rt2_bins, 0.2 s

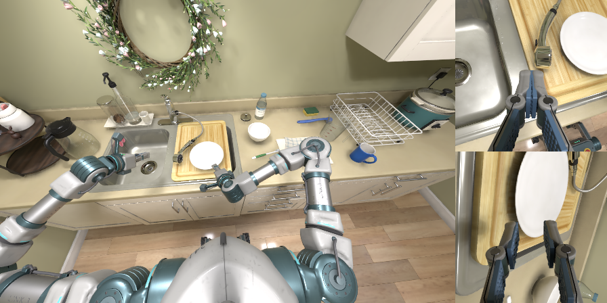R 446 21 1019, 76 29 -59, 55 21 81, 27. L 481 321 1133, 68 -30 -67, -30 -95 12, 0. Base. Head -5 54. Camera 74 -3 1682, 58 -5 -81, -9 -100 0

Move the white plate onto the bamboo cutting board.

0 126 127 135 132 132 123 77 128 128 128 128 128 128 149 128 128 128 128 128
